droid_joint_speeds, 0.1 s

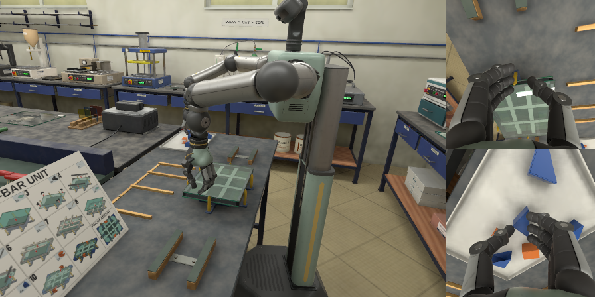R joints 95 56 -121 77 -64 8 -103, 546 -470 912, 0 -1 -100, -82 -57 0, 21, tips 0 -20 145, 23 18 146, 0 19 146, -23 18 146. L joints 111 71 -123 121 -76 -1 -70, 409 374 991, -1 1 -100, 88 -48 -1, 22, tips 0 21 145, 23 -19 147, 0 -19 146, -23 -18 146. Torso joints 824. Base. Camera 330 1220 1456, 0 -93 -36, -100 -1 3

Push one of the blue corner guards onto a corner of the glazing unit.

[0.00, 0.01, 0.00, 0.01, 0.01, -0.01, 0.00, 0.89, 0.000, 0.030, 0.000, 0.000, -0.030, 0.000, 0.000, -0.030, 0.000, 0.000, -0.038, 0.001, 0.00, 0.00, 0.00, 0.00, 0.00, 0.00, 0.00, 0.83, 0.000, 0.000, 0.000, 0.000, 0.000, 0.000, 0.000, 0.000, 0.000, 0.000, 0.000, 0.000, 0.000, 0.000, 0.000, 0.00]
